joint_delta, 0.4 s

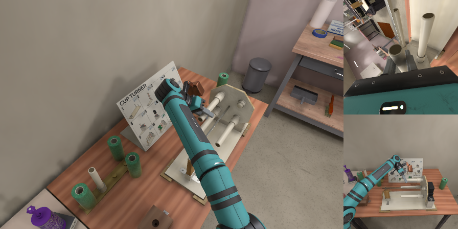R joints 51 20 69 -51 109 35, 394 -669 243, -77 -21 -60, 63 -19 -75, 26. Base. Camera 373 -38 948, 19 -63 -76, -95 -31 2

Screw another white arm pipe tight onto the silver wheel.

R529442526670349608475
